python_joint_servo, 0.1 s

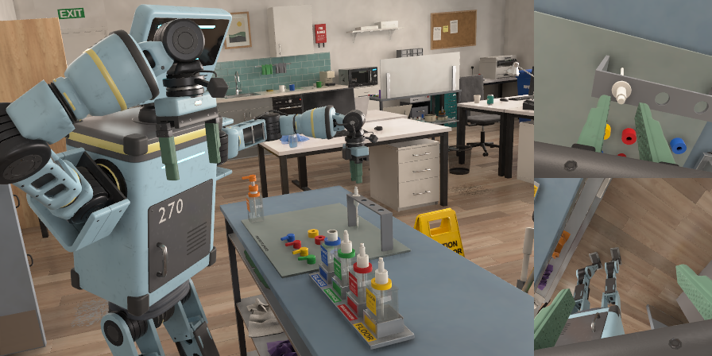R joints 146 50 -96 101 -55 111 -124, 361 -269 1335, 0 0 -100, 0 -100 0, 110. L joints 92 93 -80 82 -90 92 -145, 325 671 1050, 0 0 -100, 71 -71 0, 28. Torso joints 505. Base. Camera 886 -922 1515, -49 84 -25, 87 48 -9
right.servo_j([2.545, 0.871, -1.681, 1.760, -0.958, 1.946, -2.159])
right.gripper.move(0.110)
left.servo_j([1.603, 1.620, -1.395, 1.438, -1.568, 1.598, -2.537])
left.gripper.move(0.028)
torso.move(0.505)
base.move(0.000, 0.000, 0.000)

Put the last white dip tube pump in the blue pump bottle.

left.servo_j([1.592, 1.621, -1.403, 1.439, -1.565, 1.579, -2.537])
